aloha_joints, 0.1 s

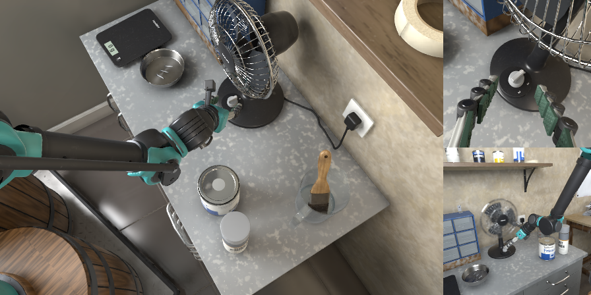R joints -81 43 152 24 50 -35, 246 718 100, -21 69 -69, 96 29 0, 58. Camera 598 335 987, -28 28 -92, 76 65 -3
[-1.419, 0.746, 2.650, 0.423, 0.865, -0.605, 0.50]

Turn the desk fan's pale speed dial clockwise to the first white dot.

[-1.429, 0.785, 2.652, 0.415, 0.861, -0.592, 0.50]
